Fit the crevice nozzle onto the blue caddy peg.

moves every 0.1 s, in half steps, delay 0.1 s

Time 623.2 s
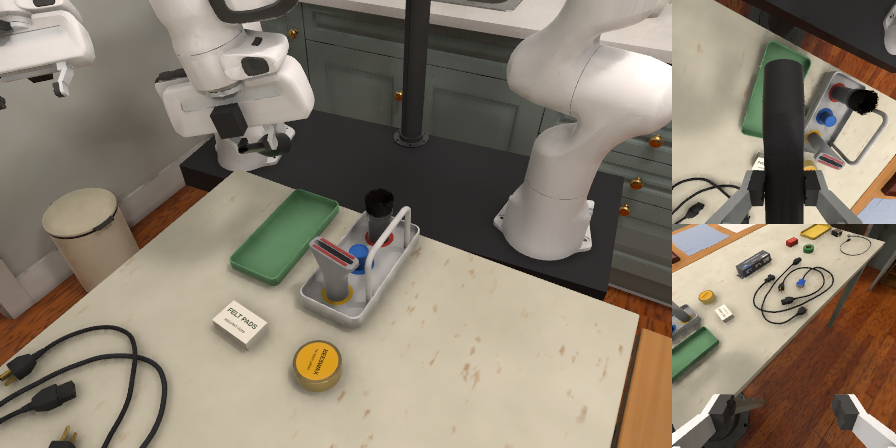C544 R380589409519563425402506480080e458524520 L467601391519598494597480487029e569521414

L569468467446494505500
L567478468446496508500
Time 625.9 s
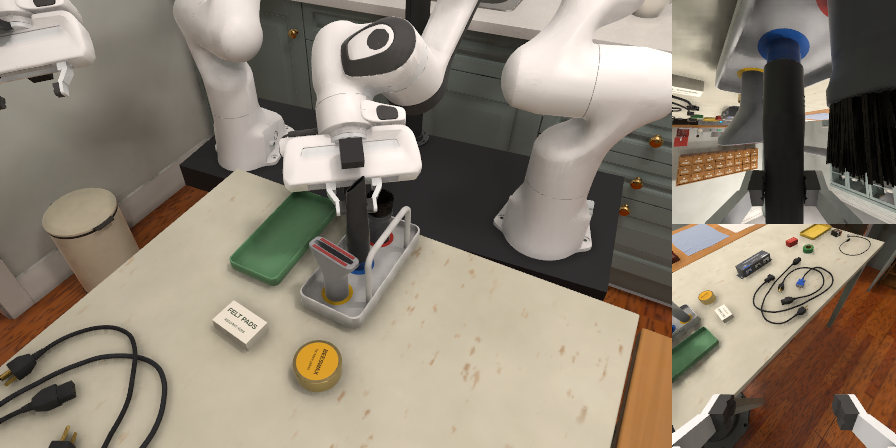C544 R380589409519563425402506480080e458524520 L500621375507552415600499508029e584530463

L500524500e483516520
L500522500e483514517
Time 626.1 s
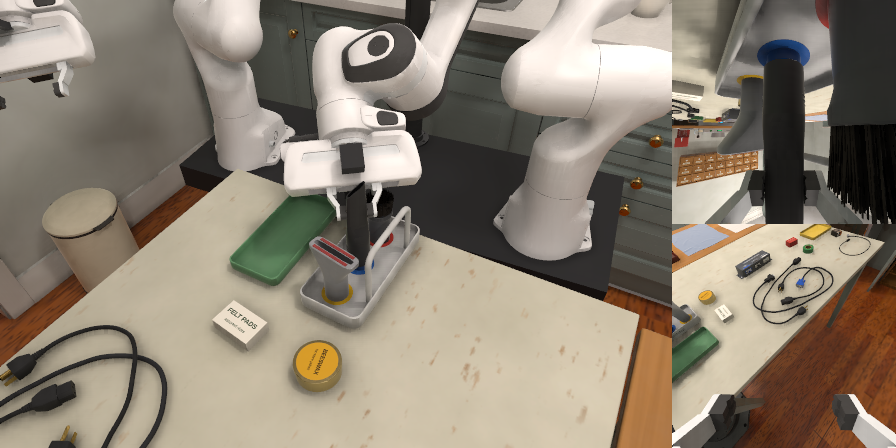C544 R380589409519563425402506480080e458524520 L500623375507553415600499508029e582531466

L500522500e482512513
L500514500e489510512
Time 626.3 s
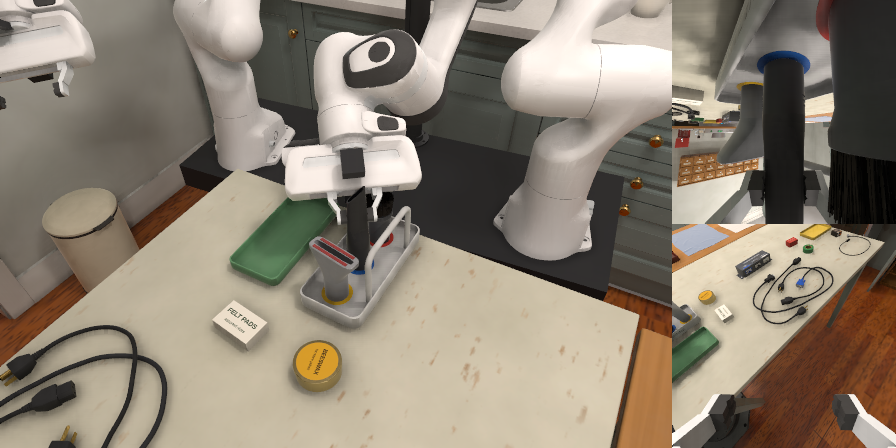C544 R380589409519563425402506480080e458524520 L500626375507553415600499508029e581533468

Le492510512
L500512503
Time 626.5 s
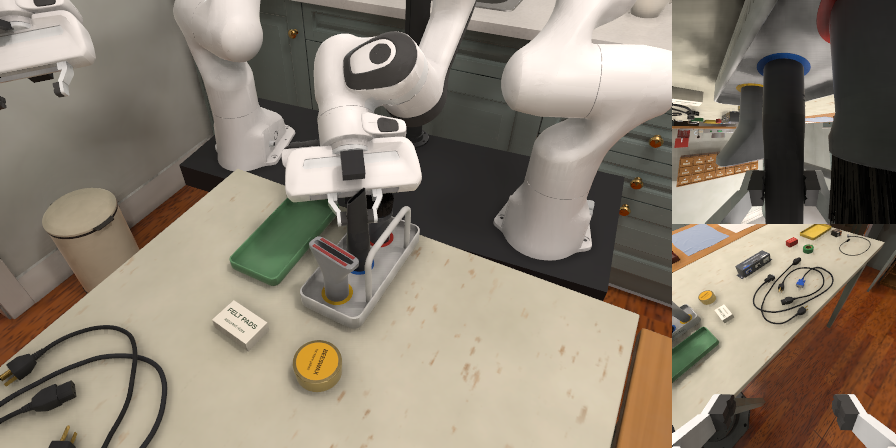C544 R380589410519563425402506480080e458524520 L500626375507552415600500508029e580534469

hold
hold
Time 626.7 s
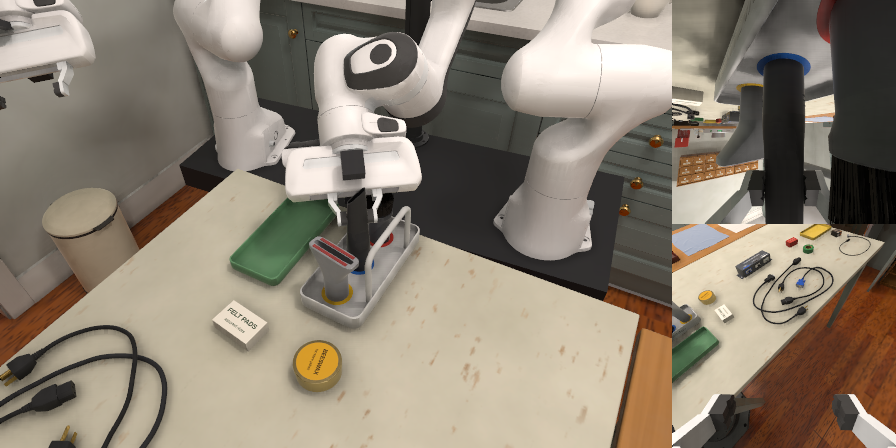C544 R380589410519563425402506480080e458524520 L500626375507552415600500508029e580535470

L500506500e495504504
L500502500e499506508
